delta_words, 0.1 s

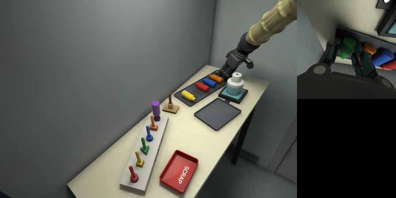R 358 561 850, -24 91 35, -82 1 -57, 43. Camera 1397, -8 63 77, 99 13 0

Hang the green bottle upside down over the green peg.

R away 1 close 14
